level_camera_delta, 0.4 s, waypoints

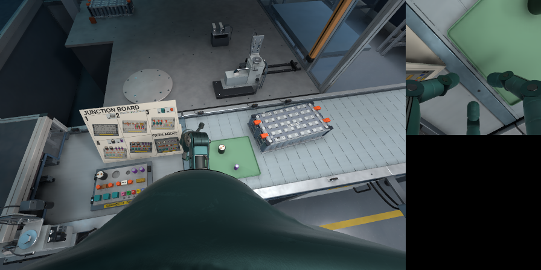R -54 763 340, -1 100 0, 49 0 -87, 44, tips 0 -31 152, 26 15 152, -26 15 152. Base. Camera 855, 0 87 50, 100 0 0

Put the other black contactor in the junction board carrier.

R598500528500539498499t500500500i500500500m500500500 B500500500
